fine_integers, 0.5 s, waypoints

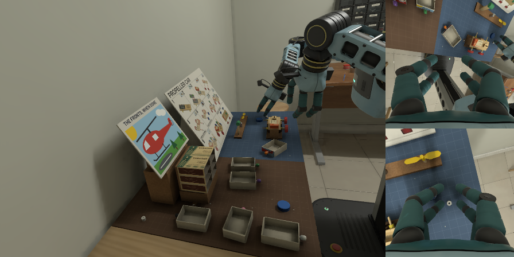R 463 -106 36, 46 -11 -88, -24 -97 0, 20, tips 19 -18 131, 19 18 131, -19 21 132, -19 -18 131. L 342 282 201, 16 -37 -91, 24 -88 40, 42, tips 19 28 131, 19 -29 131, -19 -29 131, -19 29 131. Base. Camera 405 947 450, 35 -84 -41, -94 -32 -14
46324,-10631,3639,29716,-3580,7425,1970,1852,-1765,13145,1857,1825,13131,-1857,2117,13171,-1857,-1830,13100,34245,28203,20082,27080,3728,1584,4175,1879,2850,13098,1857,-2946,13078,-1857,-2928,13096,-1857,2918,13088,0,0,0

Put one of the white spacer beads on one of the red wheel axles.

46194,-10752,5813,30474,9740,7949,1965,1851,-1769,13142,1857,1835,13126,-1857,1883,13140,-1857,-1848,13100,34212,28173,20103,27083,3728,1595,4213,1878,2825,13107,1857,-2937,13080,-1857,-2892,13094,-1857,2993,13130,-7,9,3
